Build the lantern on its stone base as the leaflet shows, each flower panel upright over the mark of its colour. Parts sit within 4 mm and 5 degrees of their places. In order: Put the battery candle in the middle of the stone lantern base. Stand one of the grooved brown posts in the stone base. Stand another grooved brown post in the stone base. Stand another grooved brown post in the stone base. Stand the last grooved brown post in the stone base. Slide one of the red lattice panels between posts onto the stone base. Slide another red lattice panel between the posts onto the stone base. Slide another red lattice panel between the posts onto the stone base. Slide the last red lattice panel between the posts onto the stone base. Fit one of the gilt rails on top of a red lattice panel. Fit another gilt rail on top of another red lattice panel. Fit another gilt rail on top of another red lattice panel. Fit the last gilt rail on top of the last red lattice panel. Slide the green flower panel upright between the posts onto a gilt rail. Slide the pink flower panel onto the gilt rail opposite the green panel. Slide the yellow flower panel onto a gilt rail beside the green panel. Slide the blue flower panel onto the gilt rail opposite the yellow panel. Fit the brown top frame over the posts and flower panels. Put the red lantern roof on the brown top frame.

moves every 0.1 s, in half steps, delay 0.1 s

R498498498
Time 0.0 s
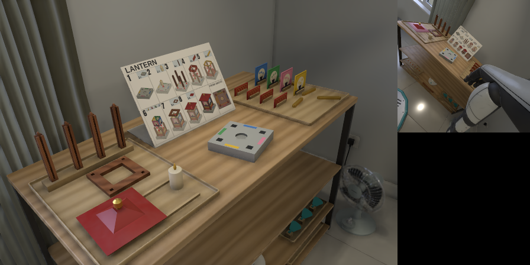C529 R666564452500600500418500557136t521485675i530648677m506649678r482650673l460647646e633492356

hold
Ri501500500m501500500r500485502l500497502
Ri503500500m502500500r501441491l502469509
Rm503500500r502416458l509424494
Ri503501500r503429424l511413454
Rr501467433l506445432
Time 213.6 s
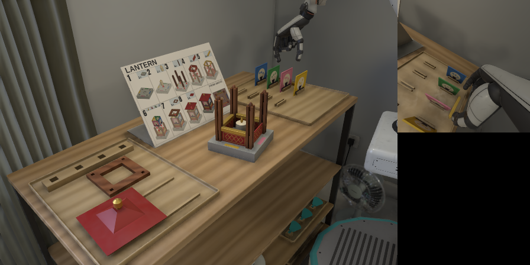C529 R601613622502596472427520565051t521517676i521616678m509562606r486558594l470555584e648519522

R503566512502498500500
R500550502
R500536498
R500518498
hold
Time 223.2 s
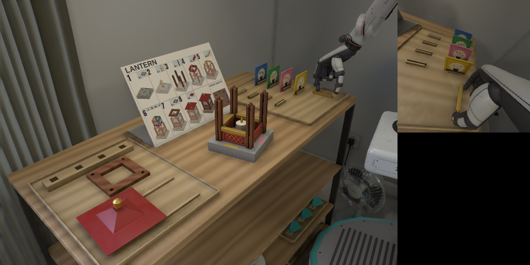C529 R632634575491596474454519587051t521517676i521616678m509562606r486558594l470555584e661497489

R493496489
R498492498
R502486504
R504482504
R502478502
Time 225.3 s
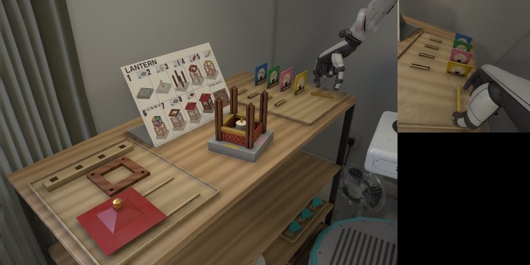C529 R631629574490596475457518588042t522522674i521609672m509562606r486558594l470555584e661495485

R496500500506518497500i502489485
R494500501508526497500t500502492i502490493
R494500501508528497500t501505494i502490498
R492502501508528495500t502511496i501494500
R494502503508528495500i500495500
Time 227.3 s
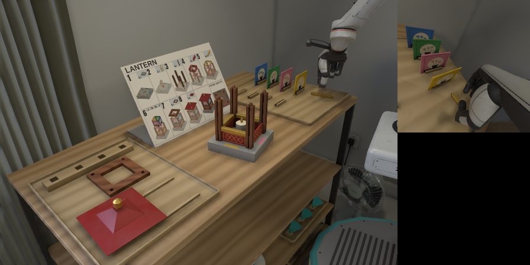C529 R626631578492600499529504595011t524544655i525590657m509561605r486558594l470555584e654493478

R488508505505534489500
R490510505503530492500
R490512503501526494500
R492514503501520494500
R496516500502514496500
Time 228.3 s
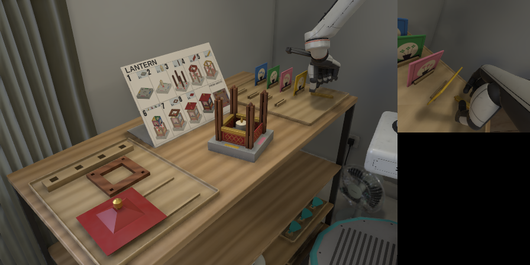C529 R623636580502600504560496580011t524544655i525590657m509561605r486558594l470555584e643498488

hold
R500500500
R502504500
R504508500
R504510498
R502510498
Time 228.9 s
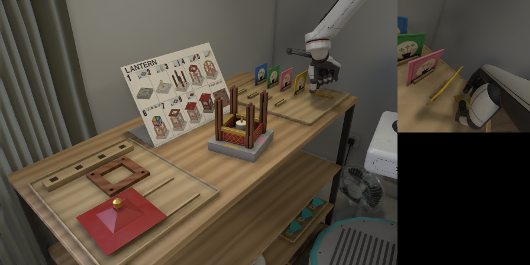C529 R623638580502600504560496580011t524544655i525590657m509561605r486558594l470555584e642499489

R500510500
R500510500
R502510500
R502510498
R502510498
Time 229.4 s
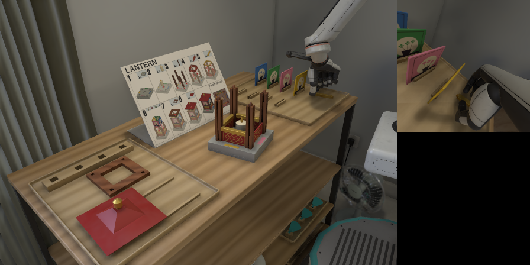C529 R623641580502600504560496580011t524544655i525590657m509561605r486558594l470555584e641500491

R500510498
R500510500
R500508500
hold
hold
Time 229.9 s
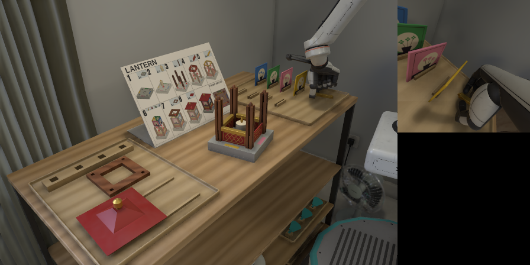C529 R623643580502600504560496580011t524544654i525590657m509561605r486558594l470555584e640501493

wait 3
Rt500499500
hold
Rt500502500i500497500
Rt500505500i500495500
hold
Ri501495500
R500498498t500502500i501495500
Rt500502500i501495500
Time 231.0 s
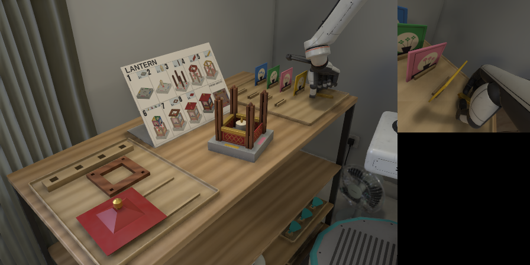C529 R623643580502600504560496580003t524548654i526584657m509561605r486558594l470555584e640501493

Rt500503500i500495500
Rt500499500i500499500
R502500500t500502498i500497498m500500498r499500499l500500499
R502500500t501506497i501494496m500499495r499500496l501500496
R502496500t501508496i501492495
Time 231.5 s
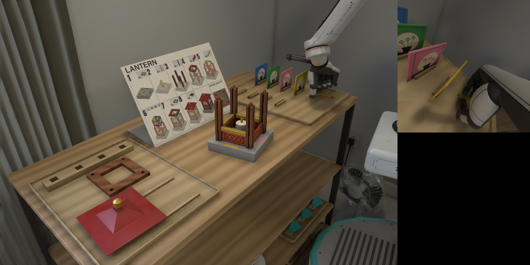C529 R623644580502600504560496580000t524549654i526581656m509561603r486557592l470555583e640501493

R500486498i501493497m500500495r500500496l501501496
R498472496500498500500t501508497i501492497m500500495r500500496l501501496
R491458487500494500500r500501496
R480444474500490500500m500500496r500501496l500501497
R468440455500482500500m500500496r500501496l500501497
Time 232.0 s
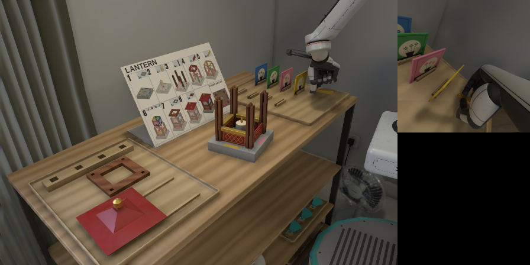C529 R621635578502600504557495582000t524550654i526580656m509561596r486558586l470557577e644497485

R454438440498474500500
R445440431498470498500m500501496r500501496l500501497
R441444425498466498500
R439450421498464500500
R438452419498466502500m500502498r499502498l500501499
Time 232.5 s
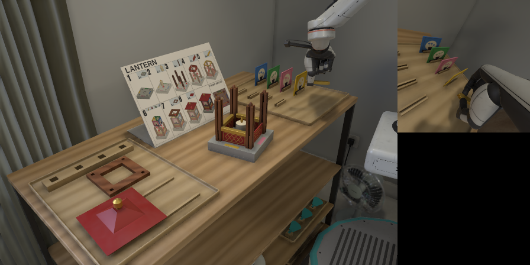C529 R606619559502600506531494595000t524550654i526580656m509562591r486559581l469558573e654491465

R438456417496466500500
R438460419496464500500
R434462420496462500500
R434464418496462500500
R434464418496464500500
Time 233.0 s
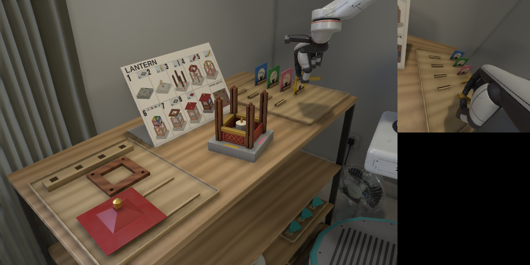C529 R590609540502600507502493600001t524550654i526580656m509564589r485560580l469559573e665491456

R436466418496464500500
R434468416496462500500
R434470416496462502500
R432470416496462502500
R432472416496462500500
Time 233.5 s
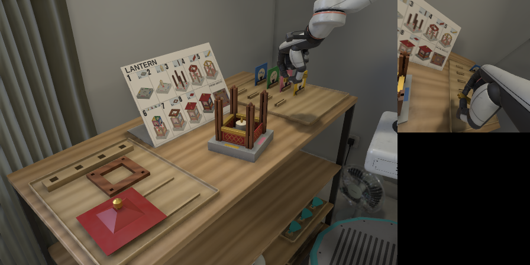C529 R570599515500600507465493593001t524550654i526580656m509564589r485560580l469559573e675492454

R432474416496462500500
R432476414496462500500
R434478416496462500500
R432480414496462502500
R432484416496462502500
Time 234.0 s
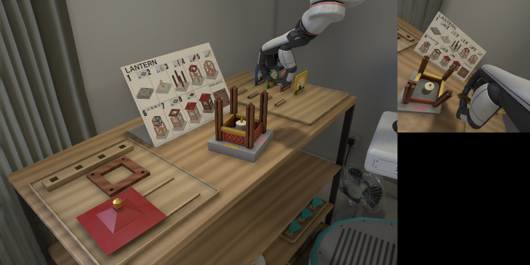C529 R551593492498600507435494576001t524550654i526580656m509564589r485560580l469559573e673491457

R436490420496464502500
R443496429498468502500
R457504444498474502500
R470512463496482502500
R482516478496488502500
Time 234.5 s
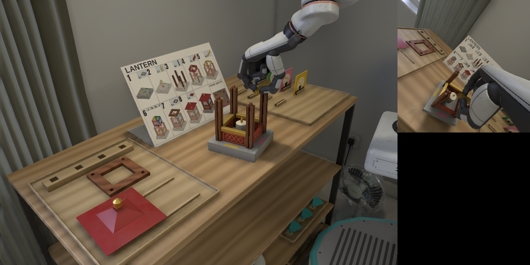C529 R537593475497600507418494556001t524550654i526580656m509564589r485560580l469559573e665491458

R493512489
hold
hold
hold
R500500502
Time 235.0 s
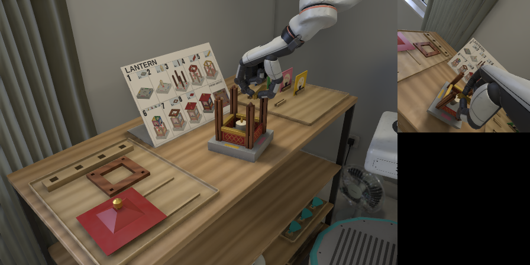C529 R536595473496600505416494554001t524550654i526580656m509564589r485560580l469559573e664491458

hold
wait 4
R504498502
hold
R502498502
hold
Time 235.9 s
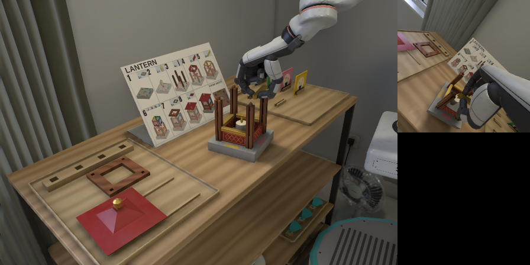C529 R536595473496600505416494554001t524550654i526580656m509564589r485560580l469559573e664491458

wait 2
R500500504500502500500
R498502504
R498502504500504500500
R498502504500504502500
R498504504
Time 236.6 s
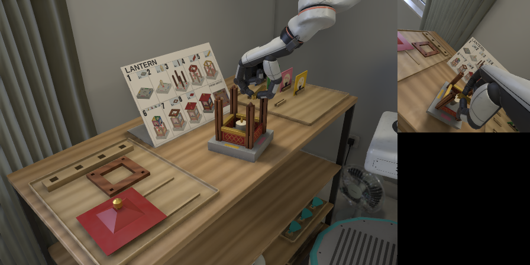C529 R535595474496600505417494556001t524550654i526580656m509564589r485560580l469559573e663491458

R498506504498502500500
R498508502
R500508502500502502500
R502510502
R502508500
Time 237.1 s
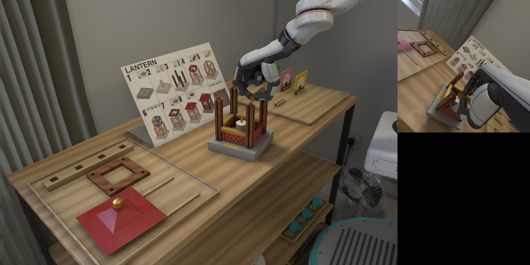C529 R535597474495600505418493558001t524550654i526580656m509564589r485560580l469559573e661491458

R502508500
R502508502
R502510502
R502508502
R502504500
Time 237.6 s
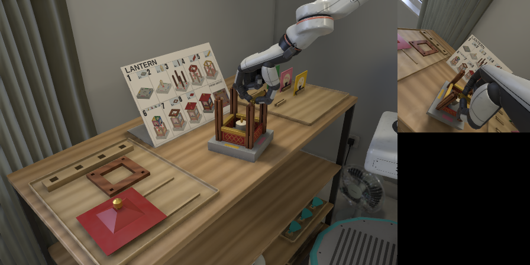C529 R535600474495600505418493557001t524550654i526580656m509564589r485560580l469559573e660491458

hold
hold
R502500502
hold
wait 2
R502514500
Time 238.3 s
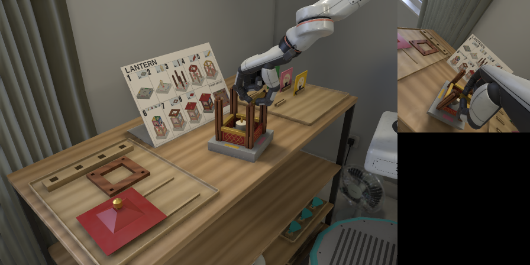C529 R535601474495600505418493557001t524550654i526580656m509564589r485560580l469559573e659491458

R502532500
R502548502
R502554502498500500500
R504560500
R504560500
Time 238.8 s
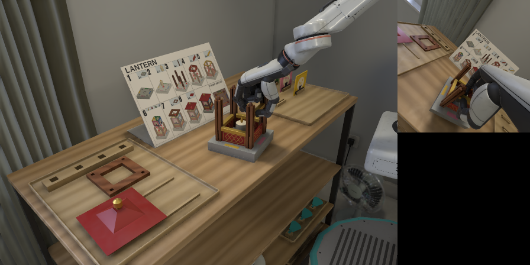C529 R535614474496600504418494558001t524550654i526580656m509564589r485560580l469559573e652491457

R502556500
R502548502
R502536502
R502522500
R504510500
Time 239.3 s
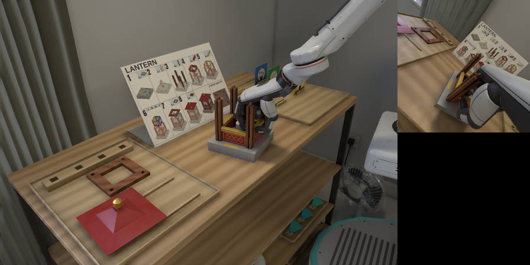C529 R535626474496600504418494557001t524550654i526580656m509564589r485560580l469559573e643493457

R504502502500500500500
hold
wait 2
Ri501493497r500501499
Rt501503499i501497499
Rt500499500i500501500r500499500
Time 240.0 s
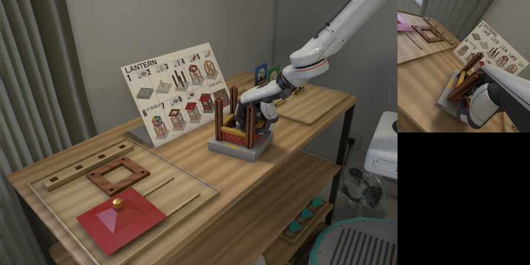C529 R535626474496600505418494557001t524550654i526580656m509564589r486561580l469559573e642493457

Rr500499500
Rt500498500i500502500
Rt500498500i499502500
Rt500496500i499504500
hold
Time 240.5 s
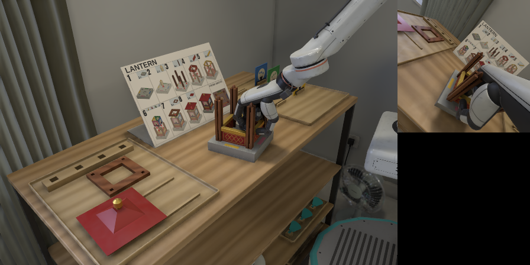C529 R535626474496600505418494557006t524547654i525584657m509564589r486560580l469559573e643493457

Rt500499500i499504500m500498507r500499506l501497504
Ri500502500m500499508r500499505l501496505
Rm500500508r500498510l501498508
R502488502m500500509l501499506
R502472502m500500503r500499507l501499504
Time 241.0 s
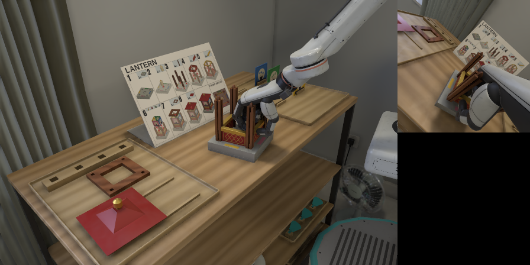C529 R535626474496600505418494557008t524546654i525587657m509563599r486557590l469556581e643493457

R500450502m500500503r500500503l501500502
R500432500m499500503r500500503l500500502
R500418500m499500503
R500408500m500500503l500500502
R500410502m500500502
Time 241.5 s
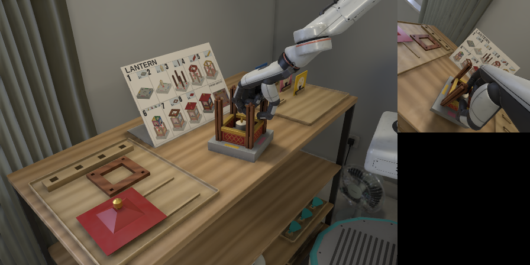C529 R535607474495600504418493557008t524546654i525587657m509562604r486557594l469555584e656491458

R500416500
R500436500
R500452500
R502472502
R502488502
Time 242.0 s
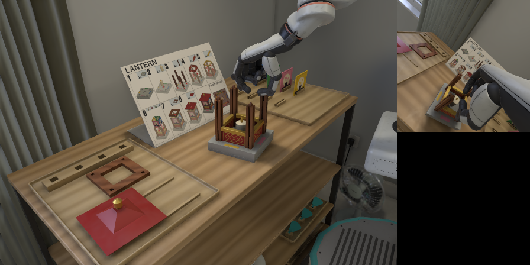C529 R535592474496600504418494557008t524546654i525587657m509562605r486557594l469555585e664491458

hold
hold
Rt500500501i500501501
Rt501494508i499510510m500500509
Rt501479519i498529520m498509535
Rt499454521i502547519m498543563
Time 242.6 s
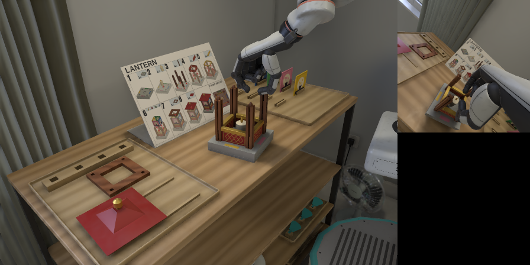C529 R535591474496600504418494557021t525538663i524600669m510562618r486557594l469555585e664491458

Rt498449513i508548509m498576560
Rt498462502m502576534
Rt498482498i507511499m505546509
Rt499494498i503503499m502518499
hold
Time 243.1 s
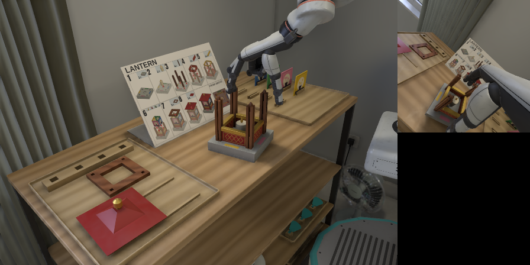C529 R535591474496600504418494557136t522486676i533647677m509646679r486557594l469555585e664491458

hold
Ri500501500m500501500
hold
hold
R509500511t500511501i500491501m500494500
R518502524t500516502i500486501m500489500
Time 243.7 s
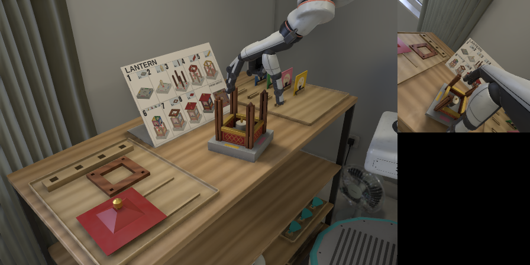C529 R535591474496600504418494557136t522485675i533648677m509649678r486557594l469555585e664491458

R530504539500502502500t499517501i500487500m500487500
R537504551t499514501i500489500m500487501
R546506568500504500500t500512500i500488500m500487500
R554508581500504500500t500513500i500487500m500488500
R557510591500504500500t500511500i500488500m500488500
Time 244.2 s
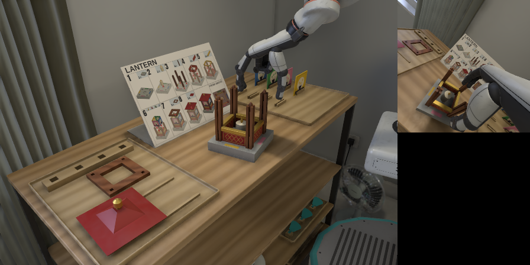C529 R543593486495600504419494559101t521507677i533629678m509631678r486557594l469555585e671491457

R553508594500506502500t500510500i500488500m500488500
R551510596t500509500i500488500m500488500
R551510600502504500500t500508500i500488500m500488500
R545510600504506500500t500509500i500488500m500488500
R544510602504506500500t500509500i500488500m500488500
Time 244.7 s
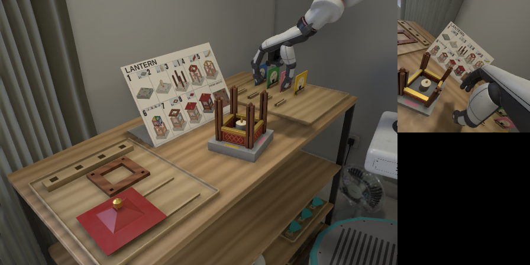C529 R559596514494600503422493562063t521524677i533607678m509610678r486557594l469555585e674492451

R542510603502506500500t500509500i500488500m500488500
R540510605t500510500i500488500m500488500
R538512607504504500500t500510500i500493500m500488500
R534512605504506500500t500511500i500495500m500495500
R530512606t500504500i500497500m500495500
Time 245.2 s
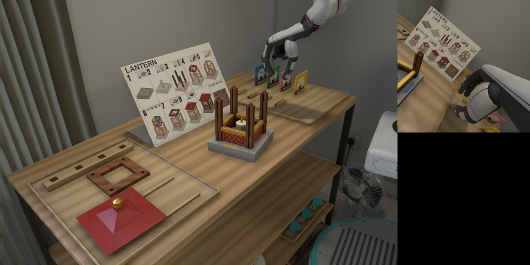C529 R568599539494600504424493564033t521537677i533590678m509593678r486557594l469555585e666491454

R528512608502504500500t500504500
R526512608502504500500t500502499l501500500
R524512604502504500500t501508498i500496499m500496499r500500497l501501498
R522514604504506500500t500502500i500499500m500499500r500500499l501500500
R518514605t500505499i500497499m500498499r500500498l500500499
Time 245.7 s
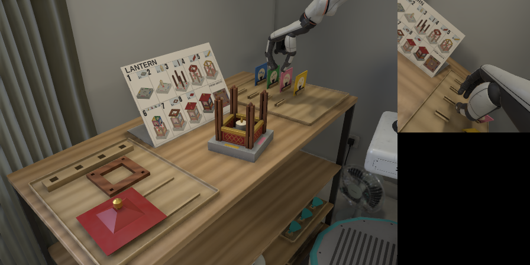C529 R577603571494600504426493567017t522547676i533586678m509586678r486557593l470556584e653493473

R514512607502504502500t499498501i500502500m500501500r500500502l500500501
R512512607502504502500r500500501l500500501
R512514603504504502500
R509514596504504502500
R506514584
